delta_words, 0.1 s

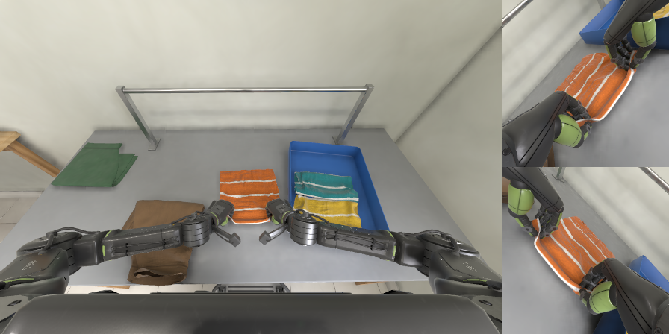R 81 640 250, -4 100 6, -34 -7 94, 0, tips 17 45 120, 21 58 124, 4 58 124, -13 57 122, -28 59 109. L -88 640 247, 3 100 6, -35 7 -94, 0, tips 17 -45 120, 20 -59 124, 4 -59 124, -13 -57 122, -28 -59 109. Base. Head 0 52. Camera 653, 0 79 62, 100 0 0

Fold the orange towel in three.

R down 3 tipaway 0t501512496i499489496m500496499r500498500l500498500 L down 4 away 1 tipaway 0t501489496i500510497m500504499r500500500l500501500 B500500500
